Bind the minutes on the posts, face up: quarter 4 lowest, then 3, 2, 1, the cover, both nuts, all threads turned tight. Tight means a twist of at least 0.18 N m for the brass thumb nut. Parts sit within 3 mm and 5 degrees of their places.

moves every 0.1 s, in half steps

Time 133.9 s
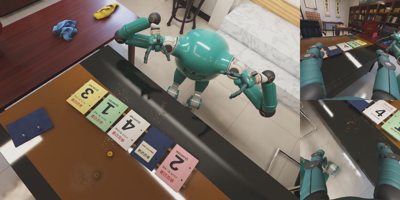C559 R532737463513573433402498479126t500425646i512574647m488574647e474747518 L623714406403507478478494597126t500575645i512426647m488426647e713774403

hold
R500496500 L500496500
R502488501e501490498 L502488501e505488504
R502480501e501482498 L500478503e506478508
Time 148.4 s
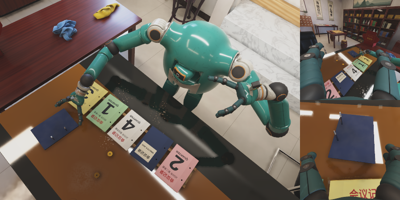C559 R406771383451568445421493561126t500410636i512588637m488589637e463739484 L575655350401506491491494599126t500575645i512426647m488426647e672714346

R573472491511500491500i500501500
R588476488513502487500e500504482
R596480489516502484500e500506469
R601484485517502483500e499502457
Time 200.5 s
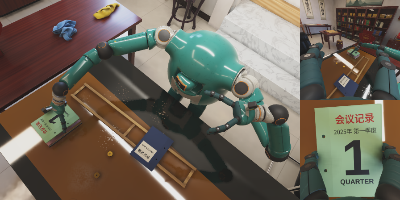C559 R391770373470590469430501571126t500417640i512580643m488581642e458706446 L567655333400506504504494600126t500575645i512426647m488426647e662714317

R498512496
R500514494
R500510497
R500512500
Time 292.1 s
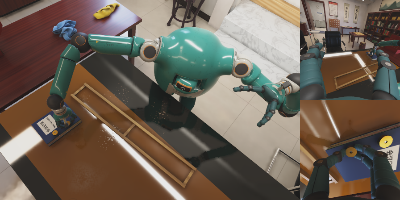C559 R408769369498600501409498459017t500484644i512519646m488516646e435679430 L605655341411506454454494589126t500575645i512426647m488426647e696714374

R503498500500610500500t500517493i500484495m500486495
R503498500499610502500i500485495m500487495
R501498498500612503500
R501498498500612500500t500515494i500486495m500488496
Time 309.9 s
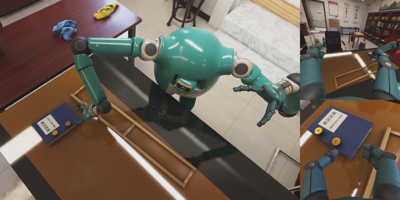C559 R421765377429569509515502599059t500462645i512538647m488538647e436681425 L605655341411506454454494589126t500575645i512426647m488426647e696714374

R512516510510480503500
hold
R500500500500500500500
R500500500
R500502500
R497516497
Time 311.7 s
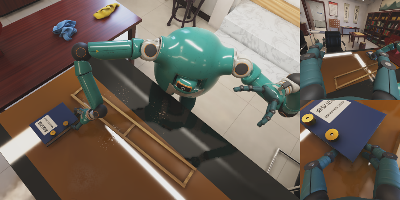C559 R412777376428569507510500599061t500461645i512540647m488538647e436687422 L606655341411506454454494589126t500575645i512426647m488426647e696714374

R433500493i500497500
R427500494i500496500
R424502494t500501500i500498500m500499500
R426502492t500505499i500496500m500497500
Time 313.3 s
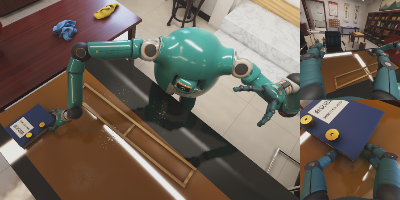C559 R383777373427568507510500600060t500461645i512540647m488536646e436686422 L605655341411506454454494589126t500575645i512426647m488426647e696714374

R556472505i500498500m500502500
R567456507
R572438508
R572424508
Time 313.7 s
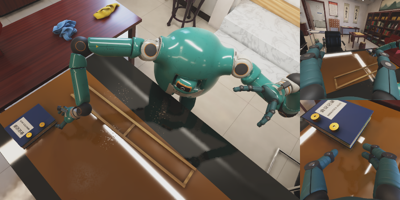C559 R397768374427568507510501600060t500461645i512539647m488538646e436680427 L605655341411506454454494589126t500575645i512426647m488426647e696714374

R563420506
R550426506
R536442504
R526458503
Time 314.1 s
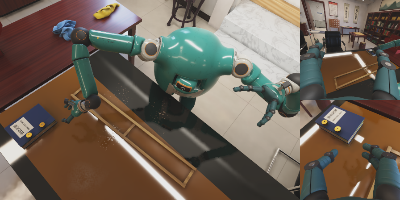C559 R409752375427569507510501599060t500461645i512539647m488538646e436673433 L605655341411506454454494589126t500575645i512426647m488426647e696714374

R513480500
R503494500
hold
hold
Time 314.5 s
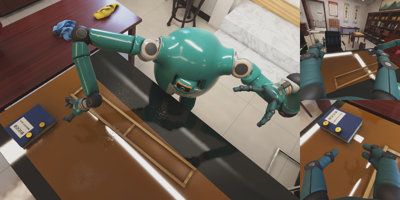C559 R410750375428569507510501599060t500461645i512539647m488538646e437672433 L605655341411506454454494589126t500575645i512426647m488426647e696714374

hold
hold
hold
hold
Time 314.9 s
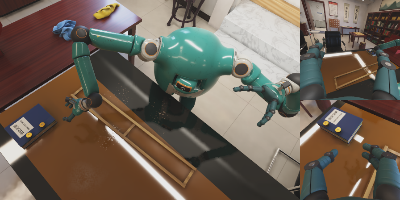C559 R410750375428569507510501599060t500461645i512539647m488538646e437672433 L605655341411506454454494589126t500575645i512426647m488426647e696714374

hold
hold
hold
hold
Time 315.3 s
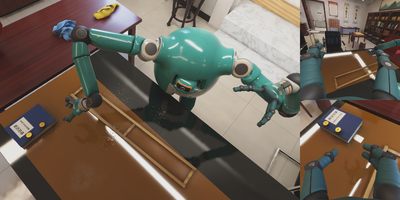C559 R410750375428569507510501599060t500461645i512539647m488538646e437672433 L605655341411506454454494589126t500575645i512426647m488426647e696714374

hold
hold
hold
hold
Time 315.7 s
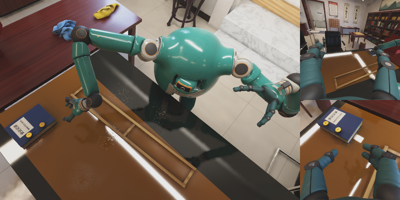C559 R410750375428569507510501599060t500461645i512539647m488538646e437672433 L605655341411506454454494589126t500575645i512426647m488426647e696714374

done
